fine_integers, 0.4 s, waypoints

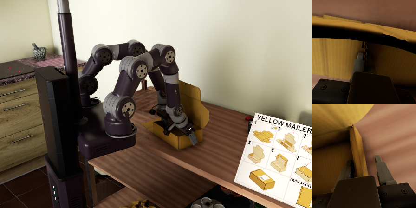R 469 -112 38, 48 7 -87, 2 -100 -7, 50. L 460 107 16, 5 0 -100, 1 -100 0, 7. Base. Camera -476 -1386 845, 47 80 -36, 85 -52 -3
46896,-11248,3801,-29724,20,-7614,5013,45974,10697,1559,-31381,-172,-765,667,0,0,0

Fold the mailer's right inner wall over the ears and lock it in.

47032,-11565,3799,-29781,-167,-8916,4991,45915,10800,980,-31350,-164,-829,566,-1,-12,-1
